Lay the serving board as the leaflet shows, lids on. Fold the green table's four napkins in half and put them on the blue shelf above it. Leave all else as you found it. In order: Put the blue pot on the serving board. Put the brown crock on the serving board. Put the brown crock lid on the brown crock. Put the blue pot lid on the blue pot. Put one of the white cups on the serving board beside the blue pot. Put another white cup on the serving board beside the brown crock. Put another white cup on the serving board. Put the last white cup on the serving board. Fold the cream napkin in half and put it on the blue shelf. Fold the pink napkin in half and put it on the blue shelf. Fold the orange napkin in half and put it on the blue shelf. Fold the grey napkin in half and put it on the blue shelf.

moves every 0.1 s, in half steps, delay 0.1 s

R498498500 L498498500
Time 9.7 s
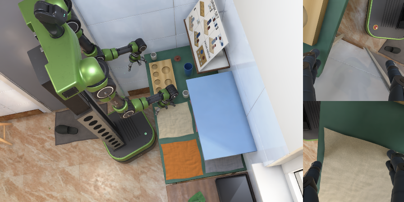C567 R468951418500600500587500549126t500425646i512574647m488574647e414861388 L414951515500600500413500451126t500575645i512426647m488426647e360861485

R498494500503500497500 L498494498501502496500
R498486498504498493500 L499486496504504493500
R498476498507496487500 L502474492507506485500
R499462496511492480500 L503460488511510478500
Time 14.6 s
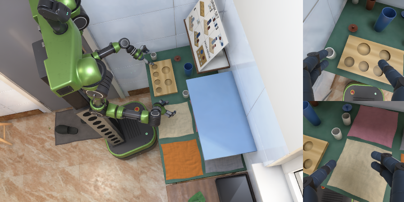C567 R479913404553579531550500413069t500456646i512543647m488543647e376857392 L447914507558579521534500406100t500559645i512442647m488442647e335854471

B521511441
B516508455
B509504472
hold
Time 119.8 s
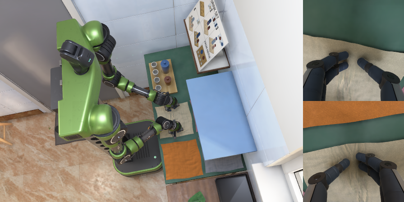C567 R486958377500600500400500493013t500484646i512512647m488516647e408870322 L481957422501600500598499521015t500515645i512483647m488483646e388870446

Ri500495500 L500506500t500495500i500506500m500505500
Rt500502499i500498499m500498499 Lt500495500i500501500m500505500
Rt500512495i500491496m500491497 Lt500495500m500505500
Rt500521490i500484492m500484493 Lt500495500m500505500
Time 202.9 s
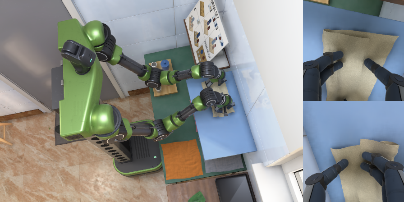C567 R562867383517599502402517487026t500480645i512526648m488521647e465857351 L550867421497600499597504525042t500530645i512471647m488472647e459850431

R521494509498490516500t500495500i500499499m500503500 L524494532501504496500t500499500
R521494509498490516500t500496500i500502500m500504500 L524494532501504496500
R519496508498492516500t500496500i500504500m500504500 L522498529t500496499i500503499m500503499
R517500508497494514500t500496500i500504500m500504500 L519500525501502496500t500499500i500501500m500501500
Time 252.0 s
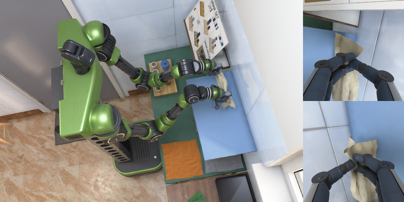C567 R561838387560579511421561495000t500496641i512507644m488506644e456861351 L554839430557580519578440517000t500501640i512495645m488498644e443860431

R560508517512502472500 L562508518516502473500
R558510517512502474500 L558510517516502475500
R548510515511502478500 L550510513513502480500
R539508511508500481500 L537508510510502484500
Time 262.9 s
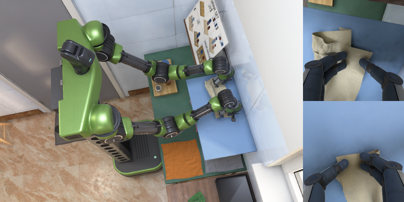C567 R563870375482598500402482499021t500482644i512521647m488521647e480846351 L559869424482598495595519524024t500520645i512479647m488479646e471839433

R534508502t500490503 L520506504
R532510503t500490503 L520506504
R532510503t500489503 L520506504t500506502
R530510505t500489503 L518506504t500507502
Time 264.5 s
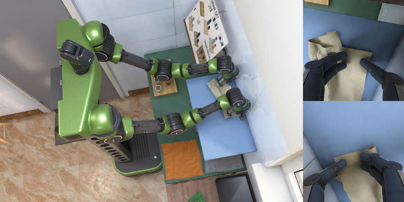C567 R574869376482598500402482499026t500477646i512521647m488521647e488838353 L565869425483598495595518524025t500522645i512479647m488479646e476834433

R494506489 L495506493
R493506486 L492506488
R491506484t500493502 L491504486t500507502
R490506481t500495501 L490504481t500505502
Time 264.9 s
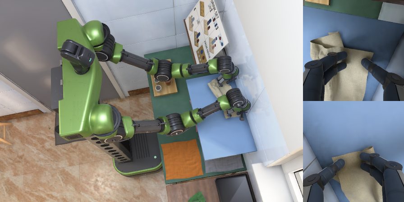C567 R573869375482598500402482499030t500473647i512521647m488521647e487839352 L565869425483598495595518525028t500525646i512479647m488479646e475834433

R490506479t500497501 L490504481
R490506481t500499500 L491504484t500502501
R491504484t500501500 L492504488t500501501
Rt500502500 L494504490t500499500
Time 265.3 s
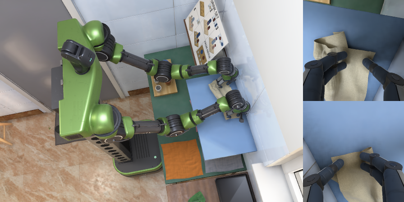C567 R572869373482598500402482499031t500472647i512521647m488521647e486840351 L564868422483598495595518525031t500527647i512479647m488479646e475835431

Rt500502500 L493504494t500499500
Rt500503500 Lt500498500
Rt500503499 Lt500498500
L494504499500500502500t500498500
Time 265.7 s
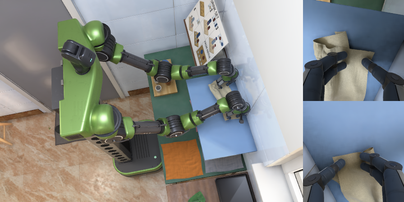C567 R572869372482598500402482499028t500475647i512521647m488521647e486840350 L564869422482598495595518525028t500525646i512479647m488479646e474835431

Rt500502499 Lt500498500
hold
Rt500501500 Lt500499500
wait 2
R496496501500500498500t500499500i500501500m500501500 L494500499500500500500t500501499i500499500m500499500
R492492500501500496500i500502500m500502500 L492498498500500498500t500502499i500498500m500498500
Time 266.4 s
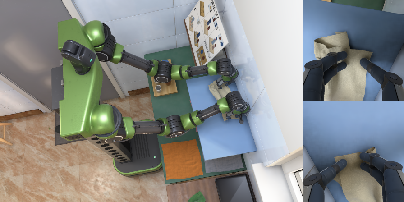C567 R572869371481598500402481499025t500478645i512521647m488521647e486840350 L564869421482598495595519525025t500521646i512479647m488479646e474835431

R492492500499500494500t500498500 L488494497501500496500t500503500
R494492499500498490500 L488492497502502492500t500503500m500498500
R497494497501498488500 L490494498502502490500i500499500
R501496496501496486500t500499500i500501500m500501500 L494498499505504489500i500499500m500498500
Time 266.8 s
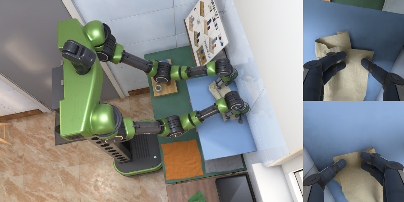C567 R571868371484599500401484499028t500477645i512522647m488522647e485842350 L563869421483599495595517525029t500524645i512478647m488478646e473837431

R503500497501496486500 L498500500505504489500i500499500m500499500
R505502497499496485500 L500502500505504489500t500501500i500498500m500499500
R507504497499496485500 L502502500503504488500
R505504497501498488500 L502502500503502488500i500499500
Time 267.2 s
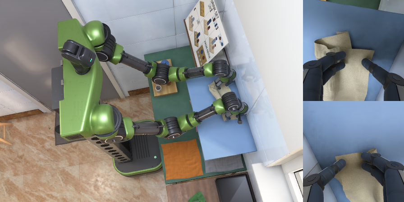C567 R572868371491600500400491497030t500476646i512523647m488523647e482845350 L563869421489599498597511523032t500525645i512476647m488476646e470839430

R502504498500498490500 L500504502502502490500
R500502500500500492500
R498502500 L498502502
L498500502499500496500
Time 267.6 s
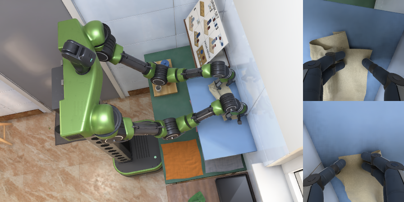C567 R573869371497600500400497496030t500476646i512523647m488523647e480847349 L563869421494600499597506522033t500526645i512475647m488476646e468842430

R498500500500500498500
hold
L498500500500500500500
hold
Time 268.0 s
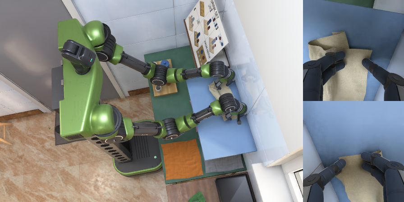C567 R574869370498600500400498496030t500476646i512523647m488523647e479847349 L563869421496600499597504522033t500526645i512475647m488476646e468842430

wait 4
R496498501
hold
hold
R496498501
hold
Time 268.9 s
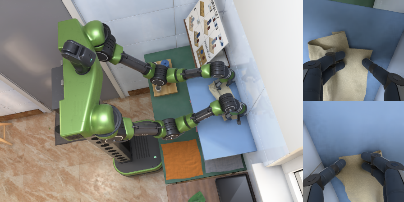C567 R573869371499600500400499496030t500476646i512523647m488523647e479847349 L564870421496600499597505522033t500526645i512475647m488476646e468842430

L496498501
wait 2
L497498503
R498498500500498500500 L499498504500498500500
R500498500 L500496508500494500500
R500496500500496502500 L500496510500492500500
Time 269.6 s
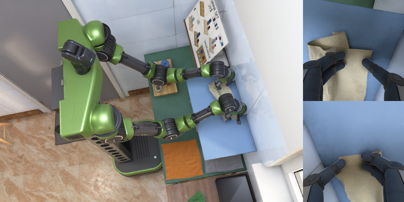C567 R573869371499600500400499495030t500476646i512523647m488523647e479847349 L563870421496600499597505522033t500526645i512475647m488476646e468842430

R500496498 L501494513500492500500
R500496498500496502500 L501494515500490500500i500501500
R500498498 L501494515500490500500t500496499i500503499m500503499
R500500500500496500500 L501494515500490500500t500501500i500501500m500500501
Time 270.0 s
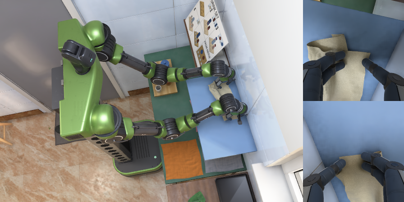C567 R574869370498600500400498494030t500476646i512523647m488523647e480847349 L564869423495600499596505527033t500526645i512476647m488476646e468842431

R500502500 L501498513500492500500t500500501m500500501
R498504502 L500502510500494500500m500499500
R498506502 L500506508
L499508504t500499500
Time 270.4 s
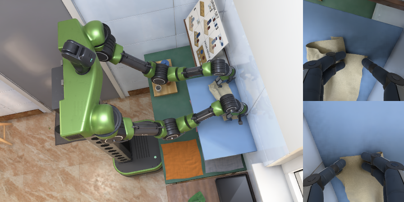C567 R574870370498600500400498492030t500476646i512523647m488523647e480847349 L565869425495600498595505531032t500525646i512477647m488476647e469841431

hold
R498500500
hold
R498500500
hold
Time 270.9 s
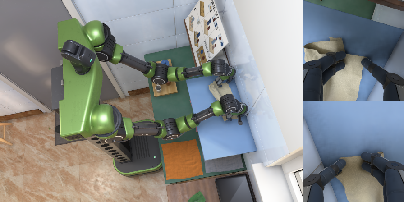C567 R574870370498600500400498492030t500476645i512523647m488523647e480847349 L565870425496600498595505531031t500524646i512476647m488476646e469841432

hold
R498502500 L496502501t500500499
R498504500 L496504501
L496506501
R496506499t500499500 L498506502
L498506500t500500501
R498508500 Lt500501501i500501500
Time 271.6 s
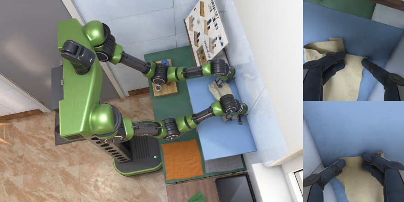C567 R574870370498600500400498492030t500476645i512523647m488523647e480847349 L565870425496600498595504531031t500525645i512477647m488476646e469841432

L498508500t500498500i500504499m500503500
Lt500494498i500506498m500505499
Lm500505499
Rt500499501 Lt500496500i500503500m500503500
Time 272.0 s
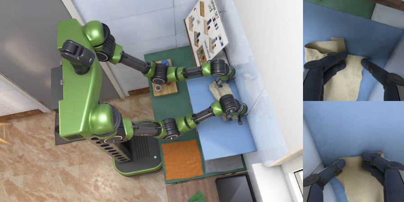C567 R574870370498600500400498492030t500476645i512523647m488523646e480847349 L565870425496600499595504531025t500522644i512480645m488479646e469841432

Lt500500501i500500501m500500501
Lt500502501
hold
R498508500500500502500 Lt500502501
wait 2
Rt500502500i500498500m500498500
Rt500508498i500494499m500494499 Li500498501m500499501
Rt500513496i500490497m500490497 Lt500503502i500497501m500498501
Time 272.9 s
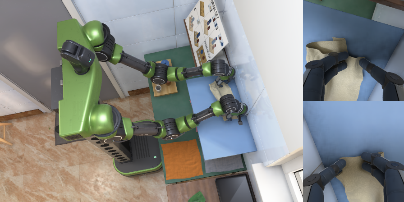C567 R574870370498600500400498492030t500476645i512523647m488523647e480846349 L565870425496600498595505531022t500520644i512482646m488481646e469841432

R496506501t500512496i500491497m500491497
Rt500512496i500490497m500490497 Lt500501501i500501500m500501500
R498504502t500505498i500495499m500494499 Lt500495499i500506499m500506499
R498504500t500501501i500498501m500498501 Lt500491496i500510497m500509497
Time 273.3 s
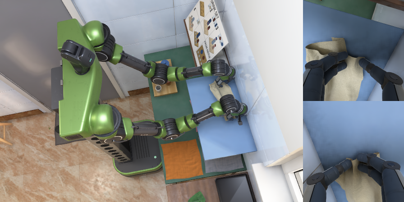C567 R574871370497600500400497492007t500489642i512514644m488514644e480847349 L565870425496600498595504531022t500519644i512481646m488480646e469841432

R498504500t500497502i500501501m500501502 L496506501t500492497i500508498m500508498
Rt500496503i500502502m500503503 Lt500497500i500504500m500503500
R498506500t500496502 Lt500502502i500499501m500499501
R498508500t500496502i500503501m500504502 L500504502t500503502
